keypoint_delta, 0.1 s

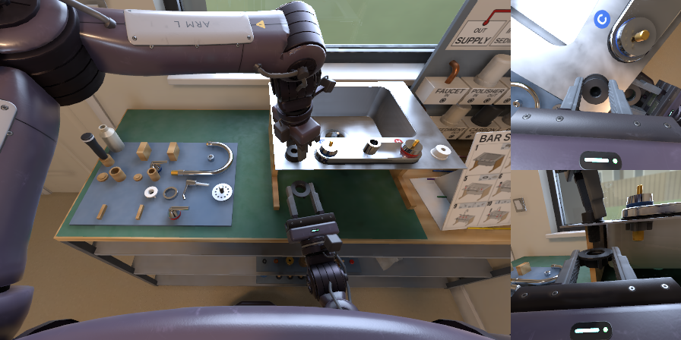R 112 474 292, -17 -19 97, 98 0 18, 46. L 101 408 369, 18 98 10, 50 0 -87, 37. Base. Head 0 53. Camera 647, 0 80 60, 100 0 0

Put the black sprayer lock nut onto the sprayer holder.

R495500506515502504496501498 L499501500482500533519499470 B500500500
